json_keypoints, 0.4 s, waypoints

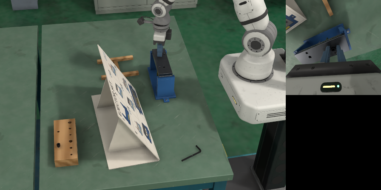R 388 -234 978, -1 0 -100, -36 -93 0, 19. Base. Camera 807 1393 2195, -16 -74 -66, -98 20 1
{"arm": {"points": [389.3, -234.4, 1098.0, 395.4, -215.8, 978.0, 381.4, -252.2, 978.0]}, "base": [0.0, 0.0, 0.000]}

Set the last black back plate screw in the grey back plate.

{"arm": {"points": [411.9, -213.3, 1157.3, 413.9, -196.2, 1036.9, 414.8, -235.2, 1037.7]}, "base": [-0.1, 0.0, 0.000]}
